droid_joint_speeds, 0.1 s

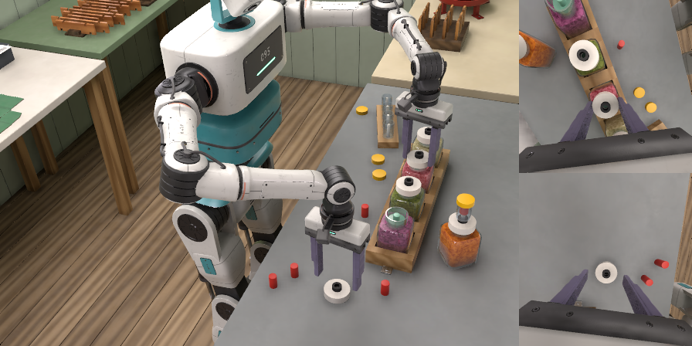R joints 98 58 -112 99 -88 74 -45, 464 -321 59, 0 0 -100, -100 9 0, 82. L joints 92 21 -92 78 92 -89 -43, 524 89 124, 0 0 -100, -98 18 0, 58. Torso joints 406. Base. Camera 825 -1224 1096, -41 68 -61, 89 46 -8

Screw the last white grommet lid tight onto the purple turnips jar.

[0.00, 0.00, 0.00, 0.00, 0.00, 0.00, 0.00, 0.36, -0.08, 0.00, 0.11, 0.00, -0.08, -0.07, -2.07, 0.63, 0.002, 0.000, 0.000, 0.00]
